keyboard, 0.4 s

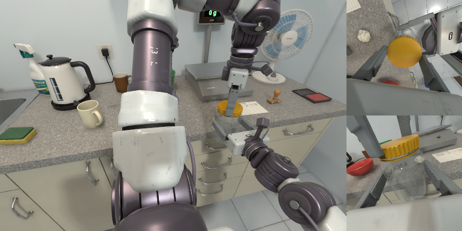R 198 354 452, -22 7 97, 97 0 22, 93. L 195 291 460, 0 100 0, -33 0 -94, 81. Camera 433, 0 58 81, 100 0 0

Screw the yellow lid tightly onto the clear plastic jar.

R> x6 L> e23 x8
